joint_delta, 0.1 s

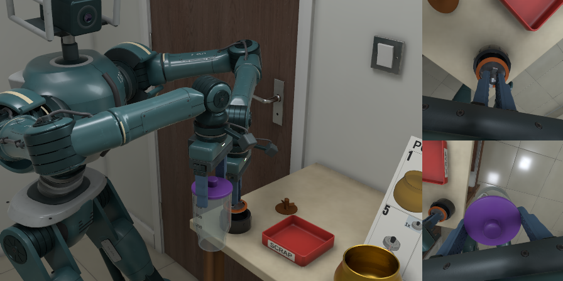R joints 110 32 -95 94 -73 95 -122, 466 -125 215, 0 0 -100, 5 -100 0, 82. L joints 100 27 -104 103 -84 78 -99, 430 72 82, 0 -1 -100, 12 -99 1, 12. Torso joints 386. Base. Camera 903 -986 781, -41 81 -43, 89 45 -1

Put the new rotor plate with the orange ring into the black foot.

R500500500500500500500488 L489500493501488491502496 B500500500
